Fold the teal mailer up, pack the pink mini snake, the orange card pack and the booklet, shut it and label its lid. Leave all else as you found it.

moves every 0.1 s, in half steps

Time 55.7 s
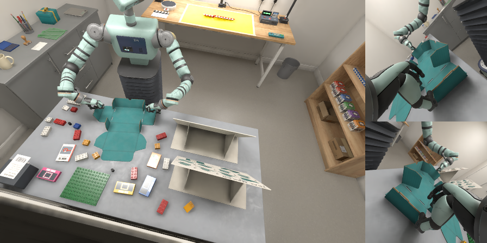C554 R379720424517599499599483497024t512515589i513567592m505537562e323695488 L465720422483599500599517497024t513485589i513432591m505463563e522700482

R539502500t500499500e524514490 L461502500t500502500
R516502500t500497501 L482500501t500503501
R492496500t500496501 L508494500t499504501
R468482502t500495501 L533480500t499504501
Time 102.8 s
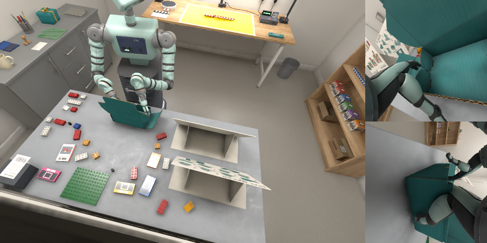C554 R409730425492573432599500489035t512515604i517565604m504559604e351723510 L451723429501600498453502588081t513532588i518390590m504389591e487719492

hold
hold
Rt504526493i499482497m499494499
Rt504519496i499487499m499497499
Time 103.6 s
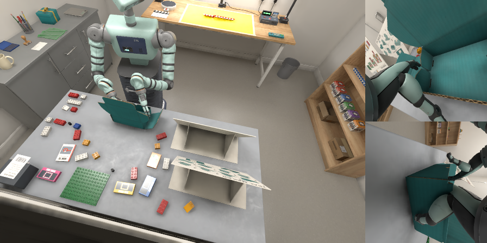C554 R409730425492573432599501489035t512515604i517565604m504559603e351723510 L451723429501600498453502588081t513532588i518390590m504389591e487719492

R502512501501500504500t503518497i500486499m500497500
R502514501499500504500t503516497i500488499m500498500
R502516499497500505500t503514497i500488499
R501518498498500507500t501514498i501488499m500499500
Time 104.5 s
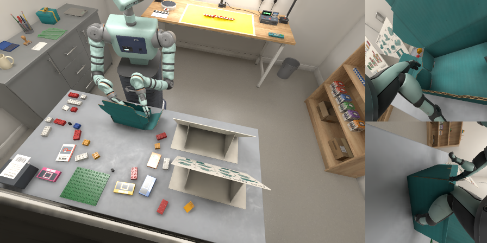C554 R410732425491576436599503490036t512514604i517566604m504560604e352722508 L451723430502600498453502588081t513532588i518390590m504389591e488719492

Rt501511499
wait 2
R502510499490502501500t502521496i500484498m500497499
R505498503491504496500t503529492i500478496m500494498
R505492503491502496500t503530491i500478495
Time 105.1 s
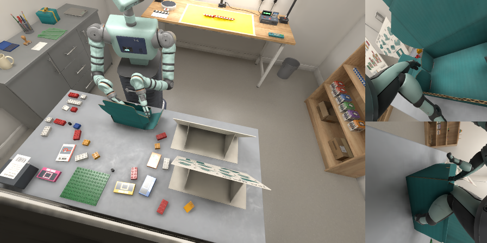C554 R410731425493576435599500489035t512515604i517565604m504560604e352723508 L451724429501600498453502588081t513532588i518390590m504389591e488719492

R503488503m500494498e505506513
R501486504
R501486504t504528492i500482497
Rt504525493i500484498m499495499
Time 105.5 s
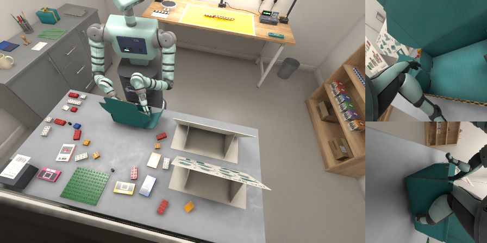C554 R410729425492574433599500489034t512515604i518564604m504559604e352723509 L451723429501600498453502588081t513532588i517389589m504389591e487719492

Rt504523494i499486498m499496499
Rt504521495i499487498m499497499 Li501501500
Rt504519496i499487499
Rt504518496i500488499m500497499
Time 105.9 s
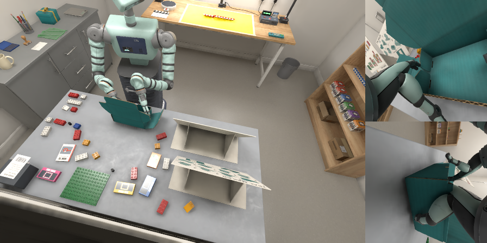C554 R410729425492573433599501489035t512514604i518565604m504560604e352723509 L451723429501600498453502588081t513532588i518390589m504389591e487719492

hold
Rt504520495i499485498 Li500501501
Rt504524494i499483497m500495499
Rt504528492i499480496m500494498
R497498503t504529491i499479496m500493498
R495500503t505530491
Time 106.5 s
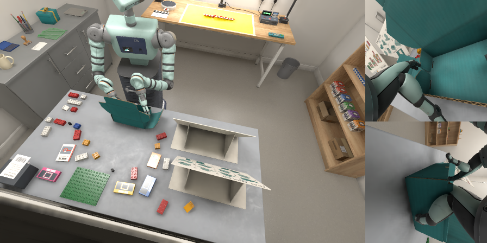C554 R410730425492573433599501489034t512515604i517564604m504559603e352723510 L451723429501600498453502588081t513532588i518390589m504389591e487719492

hold
hold
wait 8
R501494502
hold
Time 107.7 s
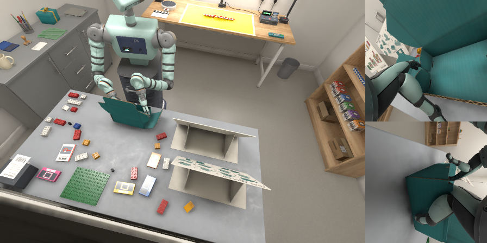C554 R410730425492573433599500489034t512515604i517564604m504559603e352723510 L451723429501600498453502588081t513532588i518390590m504389591e487719492

Li500500501
hold
R501498502t504527492i500482497m499495499
R501504502498500501500t504523494i500485498m499497499
R501510502499500502500t504519496i500487499m500498500
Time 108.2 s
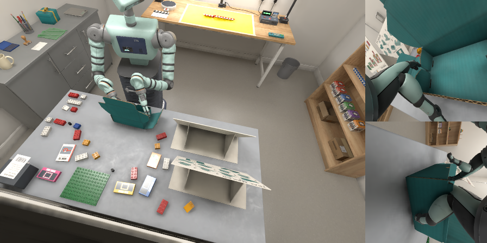C554 R410730425491573432599501489034t513515604i517564604m504559604e352723510 L451723429501600498453502588081t513532588i518390590m504389591e487719492

R501512502501500504500t503517497i500489500m500498500 Li500500499
R502514499501500504500t503513498i500491500m500499500
R501516498499500504500t502514497i500489499
R501516498495500505500t500513498
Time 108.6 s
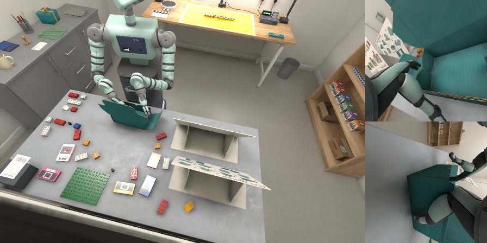C554 R410731425491575434599504490036t514515604i517566604m504560604e352723508 L451723430501600498453502588081t513532588i518390590m504389591e488719492

R501518498495502505500
hold
R501520496t500512499i501490500m500499500
hold
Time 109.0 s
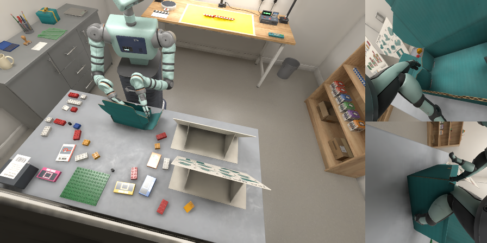C554 R410732425491576435599504490036t513514604i517566604m504560604e352723508 L451723430501600498453502588081t513532588i518390589m504389591e488719492

hold
R502508499491502498500t501521496i500484498m500496499
R504496501490502494500t502529491i500478495m500494498
R504490501491502496500t503530491i500478495m500493498
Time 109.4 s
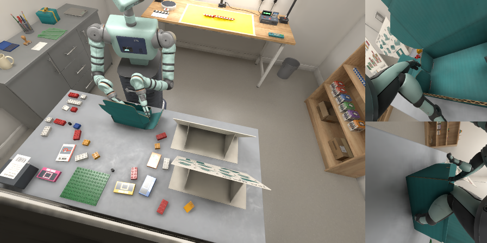C554 R410731424493575435599500490034t513515604i517564604m504559604e352723509 L451724429501600499453502588081t513532588i518390589m504389591e488719492

R501486504
R501486504t503528492i500482497m500494498
R501486504t503526493i500484498m500495499
Rt503523494i500486499m500496499
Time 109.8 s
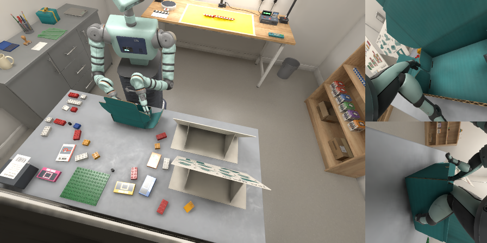C554 R410729425492574433599501489034t512515604i518564604m504559604e352723509 L451723429501600498453502588081t513532588i517390589m504389591e487719492

Rt504520495i499487499m500497499
Rt504518496i499487499m499497499 Li501501501
Rt504517496i499487498m499498499
Rt503518496m499497499
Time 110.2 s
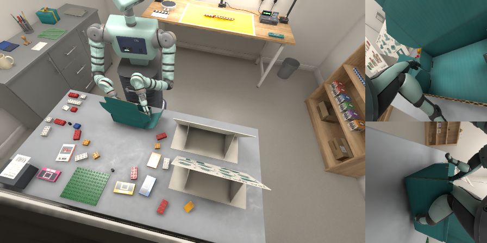C554 R410729425492573433599501489036t512514604i518565604m504560604e352723509 L451723429501600498453502588081t513532588i518390589m504389591e487719492

Rt504521495i499485498m500496499
Rt504525494i499483498m500495499
Rt504527493i500482497m500494498
L501496502
L501486502
L501474502
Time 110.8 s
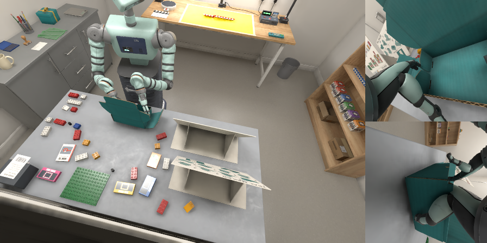C554 R410729425492573432599500489034t512515604i518564604m504559604e352723509 L451721429501600498453502588081t513532588i518390590m504389591e486719492

Rt505525494i499484498m500496499 L499468502500504500500
R497498503t505523494i499485498 L497468503502508499500
R488498503502496499500 L495476505502516501500
R480498503503492497500t504521495i499485498m499497499 L494482508502524501500e521492486
